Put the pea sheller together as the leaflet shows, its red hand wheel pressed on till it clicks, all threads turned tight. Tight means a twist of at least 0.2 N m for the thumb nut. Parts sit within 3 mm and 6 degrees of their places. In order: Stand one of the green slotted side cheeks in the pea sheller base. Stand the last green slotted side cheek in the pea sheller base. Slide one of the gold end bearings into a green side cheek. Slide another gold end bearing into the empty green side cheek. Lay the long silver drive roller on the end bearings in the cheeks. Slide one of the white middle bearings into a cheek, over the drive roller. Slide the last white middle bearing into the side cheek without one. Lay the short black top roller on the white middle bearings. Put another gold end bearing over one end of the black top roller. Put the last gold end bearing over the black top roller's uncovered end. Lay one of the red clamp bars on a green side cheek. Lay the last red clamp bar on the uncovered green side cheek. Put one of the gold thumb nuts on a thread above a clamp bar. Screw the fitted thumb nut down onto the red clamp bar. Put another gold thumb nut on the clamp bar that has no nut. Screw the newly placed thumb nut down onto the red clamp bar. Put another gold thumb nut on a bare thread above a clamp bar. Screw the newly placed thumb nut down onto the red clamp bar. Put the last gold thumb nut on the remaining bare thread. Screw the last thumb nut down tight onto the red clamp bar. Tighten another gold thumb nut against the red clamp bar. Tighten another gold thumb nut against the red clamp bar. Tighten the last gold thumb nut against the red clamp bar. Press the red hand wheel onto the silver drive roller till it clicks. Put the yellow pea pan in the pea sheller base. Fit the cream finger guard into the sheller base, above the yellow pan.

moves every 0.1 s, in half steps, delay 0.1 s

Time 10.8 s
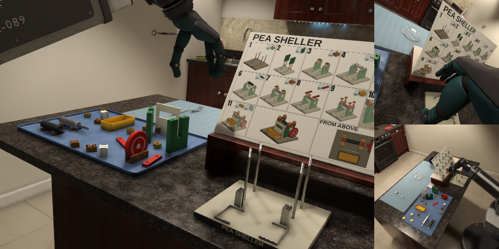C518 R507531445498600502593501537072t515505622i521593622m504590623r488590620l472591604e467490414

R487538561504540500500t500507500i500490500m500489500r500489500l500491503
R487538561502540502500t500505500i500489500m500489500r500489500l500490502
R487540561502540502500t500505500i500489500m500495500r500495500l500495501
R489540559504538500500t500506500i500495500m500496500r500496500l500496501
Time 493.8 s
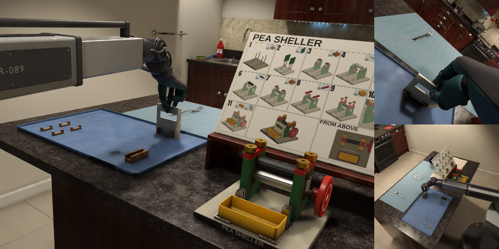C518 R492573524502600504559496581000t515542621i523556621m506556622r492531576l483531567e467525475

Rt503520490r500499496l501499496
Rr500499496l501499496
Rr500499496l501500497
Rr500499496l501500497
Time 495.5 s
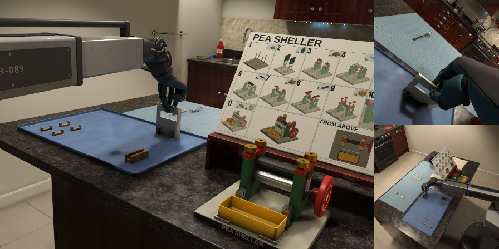C518 R492572524502600504559496581000t515542621i523556621m506555622r492529570l484529562e467524475

R504432468496500502500
R503434440494500502500
R501444414494500504500
R502456398492500505500
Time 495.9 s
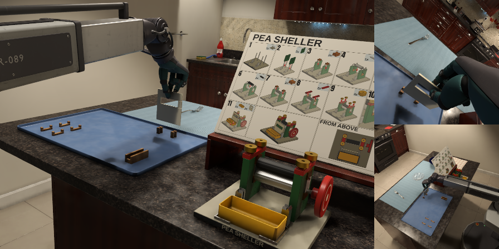C518 R492559518501600502559498581000t515542621i523556621m506555622r492529570l484529562e467512470

R502462396492500507500
R504466393490502507500
R504468391490500507500
R504470391492500505500
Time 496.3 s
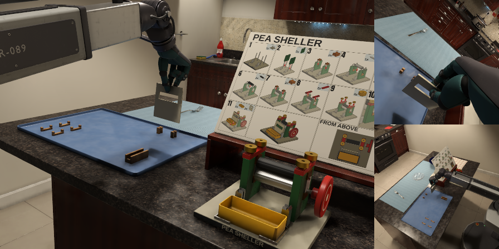C518 R492550496497600497559504581000t515542621i523556621m506555622r492529570l484529562e467504452

R504472391492500507500
R508474391492500507500
R512476391494500506500
R514476391494502506500
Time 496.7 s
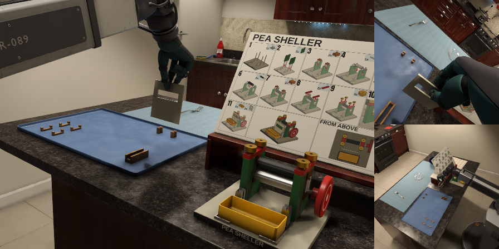C518 R492544474493599492559510580000t515542621i523556621m506555622r492529570l484529562e468498434

R516476392494502506500
R522478390
R526480392498500504500
R536482393
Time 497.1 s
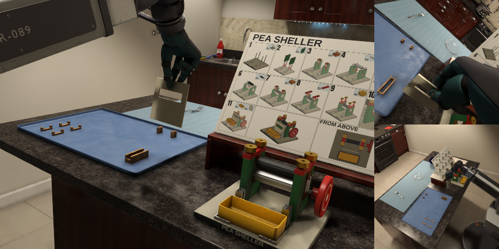C518 R495539451490599490559514580000t515542621i523556621m506555622r492529570l484529562e470494415

R546486396500500504500
R559490401502502502500
R567496409504502500500
R578502418504500498500
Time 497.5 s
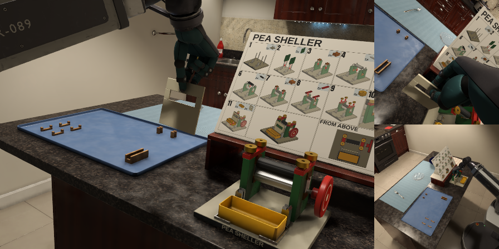C518 R503536430488599492559514580000t515542621i523556621m506555622r492529570l484529562e477492396

R584510425504500496500
R591518433505502492500
R592524439505502492500
R592534447503500492500
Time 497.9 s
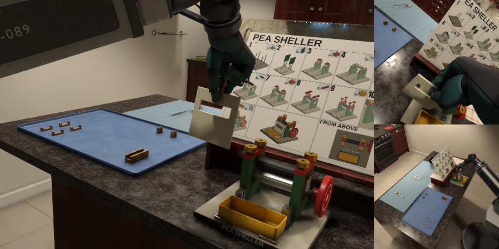C518 R520538414491599496559508580000t515542621i523556621m506555622r492529570l484529562e490494382

R588546451503500490500
R579562460503502490500
R566572467503502492500
R541566481
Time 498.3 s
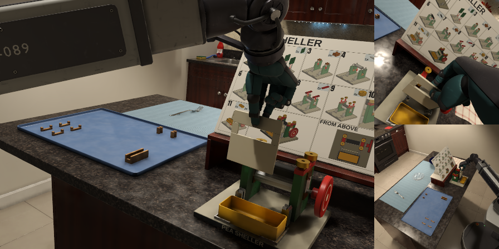C518 R538547403496600500560502580000t515542621i523556621m506555622r492529570l484529562e503502373

R519550492
R506528500
hold
hold
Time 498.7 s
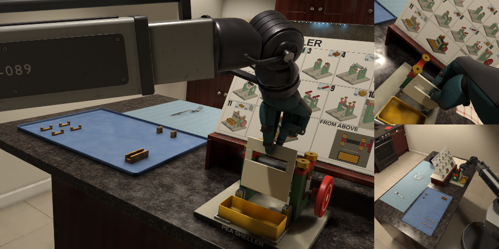C518 R544558401498600501560501580000t515542621i523556621m506555622r492529570l484529562e507511370

R502500502500500498500
hold
hold
hold
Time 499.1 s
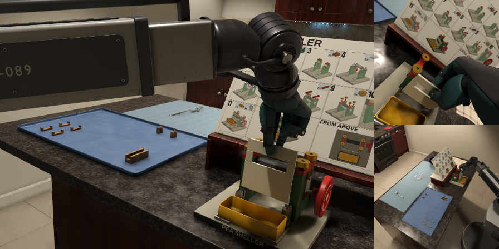C518 R544558401499600501560500580000t515542621i523556621m506555622r492529570l484529562e507512371

hold
R500500502
hold
R500500502
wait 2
R500502500502498498500
R498502498504496494500
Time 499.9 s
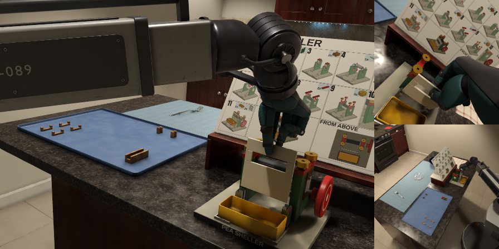C518 R544558401499600501560500580000t515542621i523556621m506555622r492529570l484529562e506512371

R498504498
R500506500
R500508500
hold
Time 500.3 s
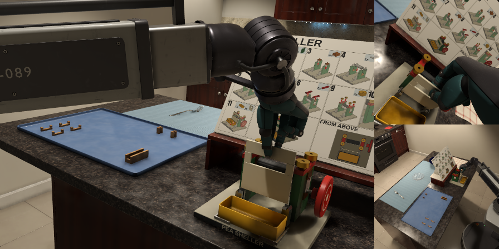C518 R543559400502600502559497581000t515542621i523556621m506555622r492529570l484529562e505513370

R502506500
R502510502
R502512502
R502510500
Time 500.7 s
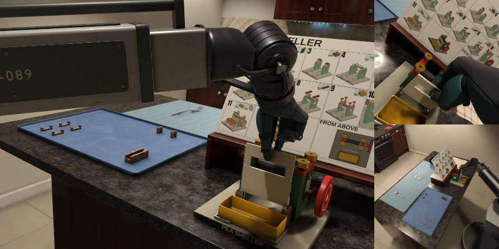C518 R543561400502600502559497581000t515542621i523556621m506555622r492529570l484529562e505514369

R502506500
hold
hold
R500516500
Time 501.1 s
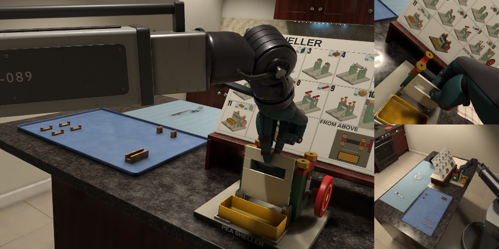C518 R543562400502600502559497581000t515542621i523556621m506555622r492529570l484529562e505515369

R500532500
R500538500
R502534502
R502522502
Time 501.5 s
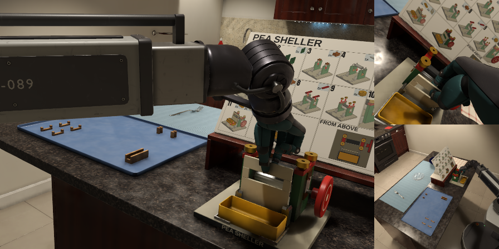C518 R543568400502600502559497581000t515542621i523556621m506555622r492529570l484529562e505520369

hold
R500500500
hold
hold
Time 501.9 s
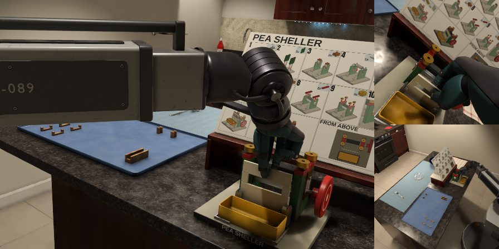C518 R543570400502600502559497581000t515542621i523556621m506555622r492529570l484529562e505522369

Rt502515493i499492497m500492496r500500498l500500502
R502502502t501505498i500497499m500497499r500500499l500500501
Rt500499500i500501500m500501500r499500500l501500500
R500500502r499500500l501500500
Ri500501500m500501500r500500499
Rt500499500i500501500m500501500r500500499
R502500500t500497500i500503500m500503500
Rt500490500i500509501m500508500r500501502l500501502
